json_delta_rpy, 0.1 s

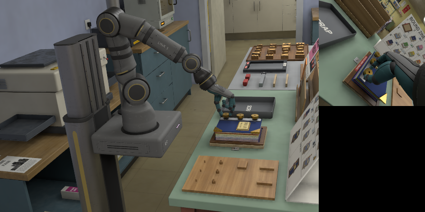R 396 -4 75, 0 0 -100, 100 1 0, 9, tips 13 25 104, 12 56 105, 6 37 53. Base. Camera 635 -1274 588, -34 88 -34, 94 32 -10

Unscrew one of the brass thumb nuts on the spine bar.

{"arm": {"position": {"x": 0.4, "y": -0.3, "z": 1.1}, "rotation": {"roll": -0.1, "pitch": 0.1, "yaw": 8.0}, "grip": 0.00}}
